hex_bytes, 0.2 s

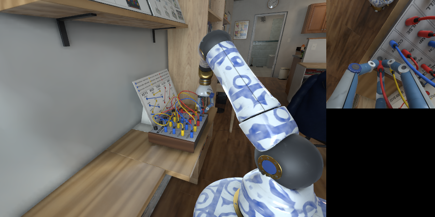R 212 362 817, -1 100 0, -93 -1 36, 8, tips 0 -13 146, 10 6 146, -11 7 147. Base. Camera 459, -2 39 92, 100 4 0

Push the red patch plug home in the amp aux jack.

800800800800800800DF88008587B87A47CD7A385B7C978F800800800
